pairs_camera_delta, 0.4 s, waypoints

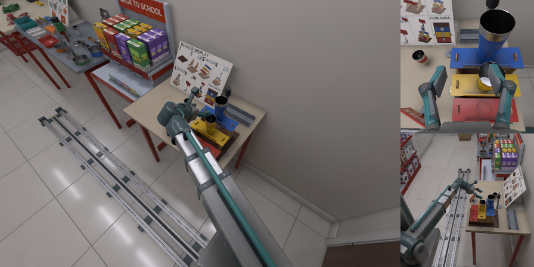R 3 -110 800, 48 -20 85, 81 48 -34, 69. Base. Camera 1638, 0 -58 -81

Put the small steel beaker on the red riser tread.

position x=-63 y=-67 z=+137 rotation rx=-0.1 ry=-5.0 rz=-7.3 | base forward=+0 left=+0 turn_left=+0.0
